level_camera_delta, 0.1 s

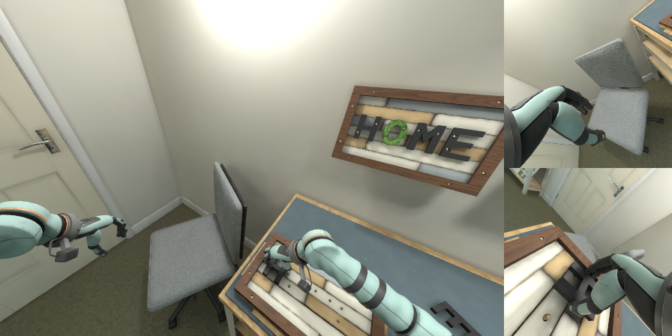R 81 572 297, 0 100 1, -81 -1 58, 53, tips 13 7 105, 18 73 105, 3 74 105. L -369 414 277, 0 100 0, -17 0 -98, 41, tips 13 -12 105, 18 -66 105, 3 -66 106. Base. Head 0 27. Camera 621, 0 54 84, 100 0 0

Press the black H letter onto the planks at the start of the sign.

R500504500500500500485t500514499i500492500m500496499 L500500500500500500501i500500500 B500500500 E500500
